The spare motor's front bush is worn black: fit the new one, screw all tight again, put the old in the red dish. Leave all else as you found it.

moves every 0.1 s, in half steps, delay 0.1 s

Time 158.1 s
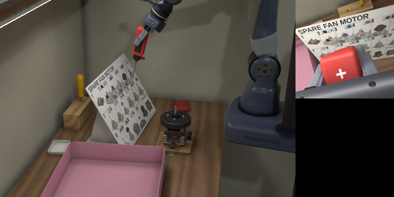C524 R493640665447584512522500598042e604561647

R574562451494500481500
R571562452496500482500
R570558453496500482500
R564552457496500482500
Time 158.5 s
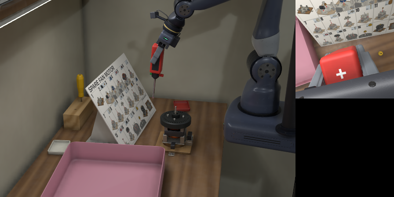C524 R509654654459591509522500598042e608561647

R552542466496500486500
R530524482498500492500
R513508493
hold
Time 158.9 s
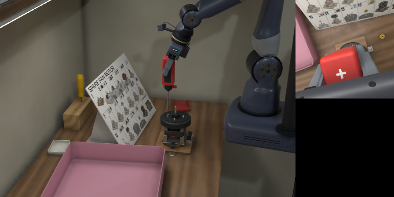C524 R516660649465593508522500598042e609561647

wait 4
R499498502
hold
hold
R500498500
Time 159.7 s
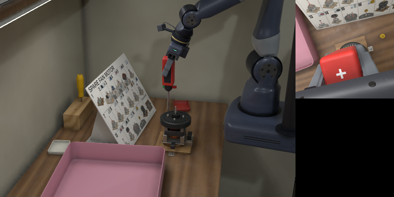C524 R516660649465593508522500598042e609561647

hold
R500500500
R500510500
R500520500
